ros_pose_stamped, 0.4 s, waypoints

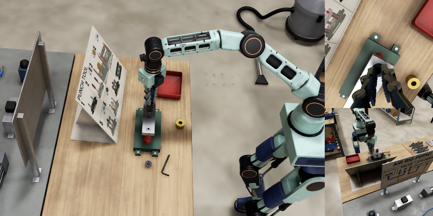R 676 -69 1045, -1 0 -100, -73 -68 1, 11. Base. Camera 739 1086 2410, -6 -63 -77, -100 0 8
pose: {position: {x: 0.6755, y: -0.0686, z: 1.0451}, orientation: {x: 0.918, y: -0.397, z: -0.005, w: 0.001}}
gripper: {position: 0.0108}
base: {forward: 0.0000, left: 0.0000, turn_left: 0.000}

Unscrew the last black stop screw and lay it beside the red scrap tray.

pose: {position: {x: 0.6753, y: -0.0688, z: 1.0452}, orientation: {x: 0.976, y: -0.217, z: -0.005, w: 0.000}}
gripper: {position: 0.0000}
